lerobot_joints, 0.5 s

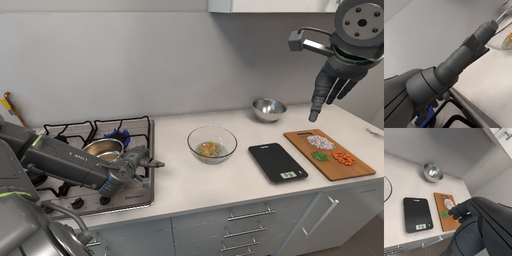R joints 143 8 -118 82 111 -67 66, 537 24 399, 0 0 -100, 100 0 0, 81, tips 13 -10 103, 18 89 104, 3 90 105, -11 90 102, -24 88 86. L joints 4 106 -51 131 -17 -61 127, 403 476 82, 41 28 -87, -78 -39 -49, 23, tips 104 -22 26, 18 -52 88, 4 -62 93, -10 -58 92, -24 -46 81. Torso joints 796. Camera 125 53 569, 67 47 -57, 57 -82 0
{"right_j1.pos": 142.7, "right_j2.pos": 8.1, "right_j3.pos": -118.4, "right_j4.pos": 82.2, "right_j5.pos": 110.5, "right_j6.pos": -67.4, "right_j7.pos": 65.9, "right_grip.pos": 100, "right_thumb_x.pos": 12.5, "right_thumb_y.pos": -10.3, "right_thumb_z.pos": 103.3, "right_index_x.pos": 17.8, "right_index_y.pos": 89.0, "right_index_z.pos": 104.3, "right_middle_x.pos": 3.3, "right_middle_y.pos": 89.6, "right_middle_z.pos": 105.3, "right_ring_x.pos": -10.6, "right_ring_y.pos": 89.9, "right_ring_z.pos": 102.2, "right_little_x.pos": -23.7, "right_little_y.pos": 87.8, "right_little_z.pos": 85.8, "left_j1.pos": 3.5, "left_j2.pos": 106.0, "left_j3.pos": -51.0, "left_j4.pos": 131.2, "left_j5.pos": -16.6, "left_j6.pos": -61.4, "left_j7.pos": 127.0, "left_grip.pos": 28, "left_thumb_x.pos": 103.6, "left_thumb_y.pos": -21.7, "left_thumb_z.pos": 26.2, "left_index_x.pos": 17.9, "left_index_y.pos": -51.5, "left_index_z.pos": 88.2, "left_middle_x.pos": 4.1, "left_middle_y.pos": -62.3, "left_middle_z.pos": 93.3, "left_ring_x.pos": -9.7, "left_ring_y.pos": -57.7, "left_ring_z.pos": 92.2, "left_little_x.pos": -23.8, "left_little_y.pos": -46.2, "left_little_z.pos": 80.8, "t1.pos": 796.3}

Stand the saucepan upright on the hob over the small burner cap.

{"right_j1.pos": 142.7, "right_j2.pos": 8.2, "right_j3.pos": -118.4, "right_j4.pos": 82.3, "right_j5.pos": 110.5, "right_j6.pos": -67.4, "right_j7.pos": 65.9, "right_grip.pos": 100, "right_thumb_x.pos": 12.5, "right_thumb_y.pos": -10.3, "right_thumb_z.pos": 103.3, "right_index_x.pos": 17.8, "right_index_y.pos": 89.0, "right_index_z.pos": 104.3, "right_middle_x.pos": 3.3, "right_middle_y.pos": 89.6, "right_middle_z.pos": 105.3, "right_ring_x.pos": -10.6, "right_ring_y.pos": 89.9, "right_ring_z.pos": 102.2, "right_little_x.pos": -23.7, "right_little_y.pos": 87.8, "right_little_z.pos": 85.8, "left_j1.pos": 4.8, "left_j2.pos": 108.8, "left_j3.pos": -50.1, "left_j4.pos": 132.8, "left_j5.pos": -14.0, "left_j6.pos": -60.5, "left_j7.pos": 126.6, "left_grip.pos": 36, "left_thumb_x.pos": 103.6, "left_thumb_y.pos": -21.6, "left_thumb_z.pos": 26.4, "left_index_x.pos": 17.9, "left_index_y.pos": -57.2, "left_index_z.pos": 96.1, "left_middle_x.pos": 3.1, "left_middle_y.pos": -70.7, "left_middle_z.pos": 101.2, "left_ring_x.pos": -10.0, "left_ring_y.pos": -70.4, "left_ring_z.pos": 98.8, "left_little_x.pos": -24.7, "left_little_y.pos": -52.0, "left_little_z.pos": 86.9, "t1.pos": 796.4}
